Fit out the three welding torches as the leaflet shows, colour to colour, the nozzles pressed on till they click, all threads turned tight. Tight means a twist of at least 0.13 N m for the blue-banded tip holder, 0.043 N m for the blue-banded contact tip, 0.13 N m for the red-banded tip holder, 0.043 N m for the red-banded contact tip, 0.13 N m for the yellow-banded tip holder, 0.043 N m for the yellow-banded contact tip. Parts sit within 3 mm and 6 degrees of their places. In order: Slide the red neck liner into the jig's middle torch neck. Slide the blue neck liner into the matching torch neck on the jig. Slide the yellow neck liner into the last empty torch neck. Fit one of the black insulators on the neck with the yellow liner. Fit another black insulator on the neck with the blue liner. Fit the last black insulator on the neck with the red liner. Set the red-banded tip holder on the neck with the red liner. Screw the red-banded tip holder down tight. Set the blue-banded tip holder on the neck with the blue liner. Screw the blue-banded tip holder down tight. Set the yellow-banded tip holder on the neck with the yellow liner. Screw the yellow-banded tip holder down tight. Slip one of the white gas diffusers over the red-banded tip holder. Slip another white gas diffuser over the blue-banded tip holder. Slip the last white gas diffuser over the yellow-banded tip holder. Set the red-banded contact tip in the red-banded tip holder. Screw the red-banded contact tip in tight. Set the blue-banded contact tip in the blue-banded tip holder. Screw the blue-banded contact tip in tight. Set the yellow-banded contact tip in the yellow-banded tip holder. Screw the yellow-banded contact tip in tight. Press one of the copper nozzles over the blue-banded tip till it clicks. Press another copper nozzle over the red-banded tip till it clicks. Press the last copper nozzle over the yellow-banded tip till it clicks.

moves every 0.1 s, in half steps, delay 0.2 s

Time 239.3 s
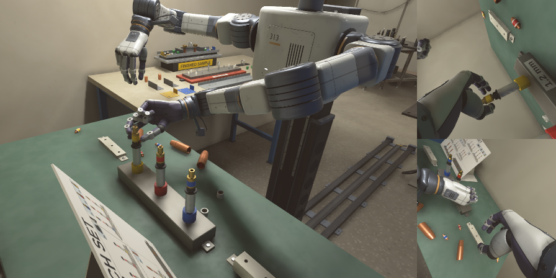C529 R448568467500600500468500405029t515524624i524568625m506568625r490540566l479539560e467536570 L459590414453525415588500452029t515475624i524431625m506431625r490459566l478461558e543541379

Rt500501500i500501500m500501500r500500501l500501500 Ll501500501
Ri500503501r500500501l500500501
R500500496500498500500t499494502 L500498500
R502502492500492500500 L500492500
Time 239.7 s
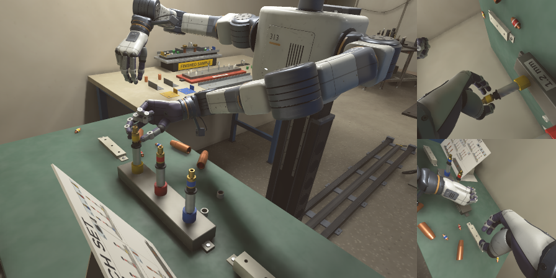C529 R448568467500600500468500405022t516529623i523566625m506567624r490540565l479539559e467536570 L459590414453524415588500452029t515475624i524431625m506431625r490459566l479461560e543541379

R504502482500482500500 L500480500
R507504468500470500500 L500466500
R509506456500460500500 L500450498504500498500
R509508448500450500500 L502434496510500494500
